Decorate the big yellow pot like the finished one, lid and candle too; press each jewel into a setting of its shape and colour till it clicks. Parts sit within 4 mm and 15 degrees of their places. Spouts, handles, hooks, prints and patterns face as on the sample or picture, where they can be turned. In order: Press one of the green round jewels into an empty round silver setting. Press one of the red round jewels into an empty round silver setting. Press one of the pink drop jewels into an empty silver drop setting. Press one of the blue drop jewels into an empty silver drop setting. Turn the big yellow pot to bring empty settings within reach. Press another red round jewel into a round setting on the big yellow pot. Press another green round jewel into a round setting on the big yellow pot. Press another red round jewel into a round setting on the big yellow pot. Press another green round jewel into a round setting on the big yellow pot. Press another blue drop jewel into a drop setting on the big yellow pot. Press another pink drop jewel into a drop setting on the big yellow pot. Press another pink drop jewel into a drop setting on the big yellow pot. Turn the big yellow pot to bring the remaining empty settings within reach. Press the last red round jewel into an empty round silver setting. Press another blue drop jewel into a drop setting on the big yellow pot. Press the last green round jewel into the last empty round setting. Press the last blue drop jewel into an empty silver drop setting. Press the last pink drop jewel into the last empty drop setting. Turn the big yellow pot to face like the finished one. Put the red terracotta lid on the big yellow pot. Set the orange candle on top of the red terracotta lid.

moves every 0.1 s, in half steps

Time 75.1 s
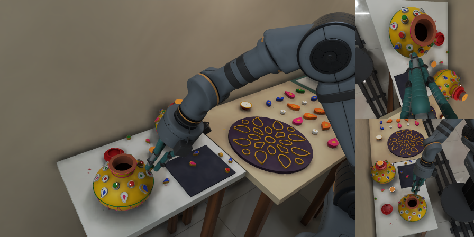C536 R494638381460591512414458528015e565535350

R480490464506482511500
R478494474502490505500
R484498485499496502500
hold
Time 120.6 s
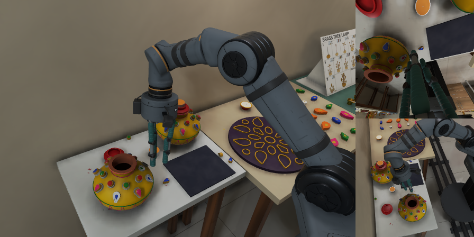C536 R497644394501598478548518586030e539552376

R512518498511466505500
R514518497509466504500
R514518497509464504500
R512518498511466505500
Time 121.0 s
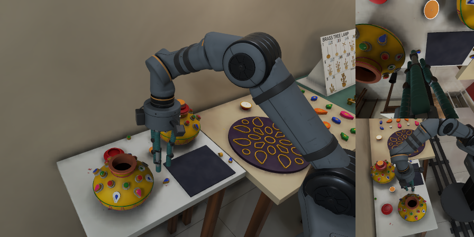C536 R500648393503599486524513596030e541551372

R512518498511466505500
R514518497511466505500
R514520497511466505500
R512522498511466505500
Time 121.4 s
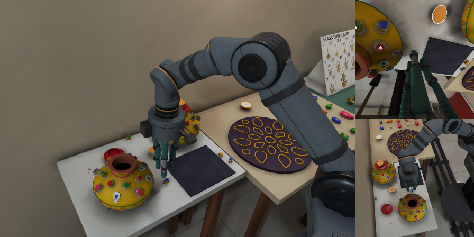C536 R502652393501600495498505600030e544550368

R510522497510468502500
R512526498508476501500
R511528500504486502500
R506518500
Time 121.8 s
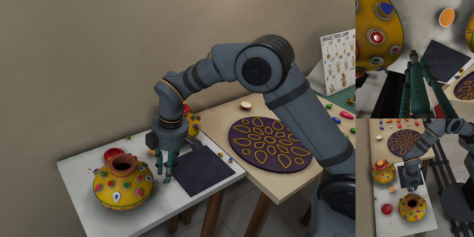C536 R505658393500600500482500598030e545550366

R503508499
hold
hold
R500512500500504500500
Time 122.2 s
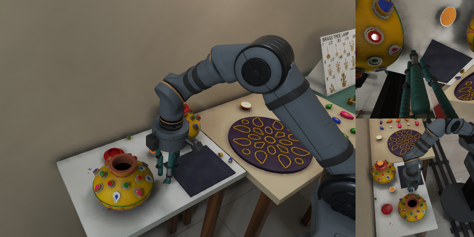C536 R505658393500600500483500598030e545551366

R502524501500508500500
R502524501500508500500
R500516500
R500508500
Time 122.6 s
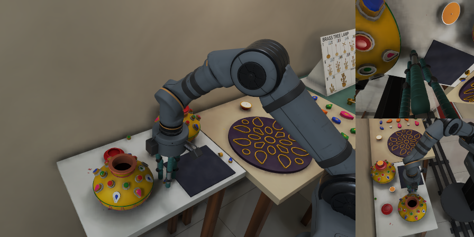C536 R505663393500600500487500599030e544553367

hold
R500502500
hold
R500502500499500502470
hold
R499502502
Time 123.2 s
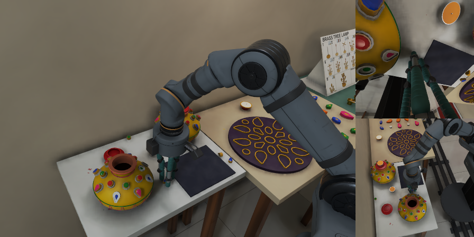C536 R505663393500600500487500599022e545553367

hold
hold
hold
hold
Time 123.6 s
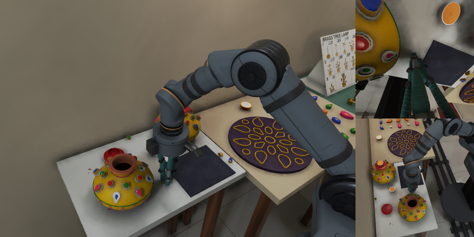C536 R505663393499600500487500599014e545553368

hold
R501496498501498498500
R502482490503496497500
R504464480506494496500
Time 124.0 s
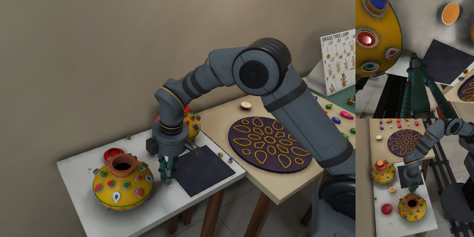C536 R505660392501600502485498599014e545552366

R503454467514486493500
R499452459520480489500
R494454452523476486500e496474436
R488456450523476486500
